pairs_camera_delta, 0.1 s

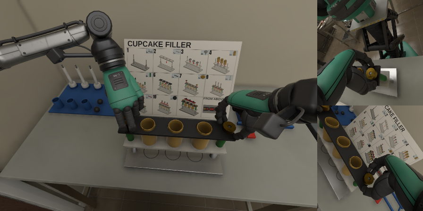R 181 54 388, 2 67 74, -42 -67 62, 39, tips 15 20 124, 23 74 125, 7 73 125, -10 40 66, -21 40 59. L -91 39 409, 2 67 75, -43 -67 61, 37, tips 11 -21 124, 24 -73 125, 6 -73 124, -10 -42 60, -22 -41 54. Base. Head 11 43. Camera 1320, -2 -66 -75

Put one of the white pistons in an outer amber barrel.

R: position x=+0 y=-2 z=-2 grip=-1 thumb thumb_x=+0 thumb_y=+0 thumb_z=+0 index index_x=+0 index_y=+0 index_z=+0 middle middle_x=+0 middle_y=+0 middle_z=+0 ring ring_x=+0 ring_y=+0 ring_z=+0 little little_x=+0 little_y=+0 little_z=+0 | L: position x=+0 y=-1 z=-1 rotation rx=+0.1 ry=-0.1 rz=-0.1 grip=+2 thumb thumb_x=+4 thumb_y=+1 thumb_z=+1 index index_x=+0 index_y=+0 index_z=+0 middle middle_x=+0 middle_y=-1 middle_z=+1 ring ring_x=+0 ring_y=+1 ring_z=+5 little little_x=+1 little_y=+1 little_z=+4 | base forward=+0 left=+0 turn_left=+0.0
